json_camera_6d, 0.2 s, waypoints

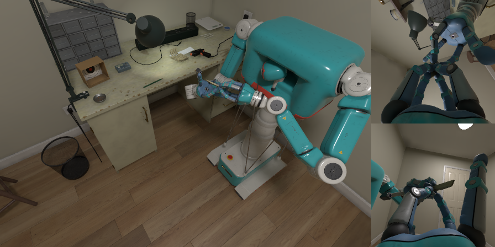R 127 -150 813, 44 6 -90, -46 87 -17, 7, tips 0 -9 124, 89 0 115, 0 11 124, -84 0 118. L 145 -146 792, -89 -36 26, 16 28 95, 3, tips 0 8 122, 5 0 122, 0 -9 123, -5 0 123. Camera 1540, 1 -64 -77
{"right": {"position": [0.127, -0.150, 0.813], "rotation": [-0.775, -0.481, -0.410, -0.456, 0.875, -0.166], "gripper": 0.007, "thumb": [0.000, -0.009, 0.124], "index": [0.089, 0.000, 0.115], "middle": [0.000, 0.011, 0.124], "ring": [-0.084, 0.000, 0.118]}, "left": {"position": [0.145, -0.146, 0.792], "rotation": [0.417, -0.888, 0.191, 0.159, 0.278, 0.947], "gripper": 0.003, "thumb": [0.000, 0.008, 0.122], "index": [0.005, 0.000, 0.122], "middle": [0.000, -0.009, 0.123], "ring": [-0.005, 0.000, 0.123]}}

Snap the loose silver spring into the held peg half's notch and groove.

{"right": {"position": [0.126, -0.152, 0.814], "rotation": [-0.724, -0.566, -0.394, -0.579, 0.809, -0.099], "gripper": 0.000, "thumb": [0.000, -0.003, 0.121], "index": [0.089, 0.000, 0.115], "middle": [0.000, 0.002, 0.119], "ring": [-0.089, 0.000, 0.114]}, "left": {"position": [0.146, -0.146, 0.792], "rotation": [0.417, -0.889, 0.191, 0.159, 0.278, 0.947], "gripper": 0.000, "thumb": [-0.001, -0.016, 0.104], "index": [-0.024, -0.003, 0.097], "middle": [-0.001, 0.028, 0.086], "ring": [0.026, -0.003, 0.096]}}
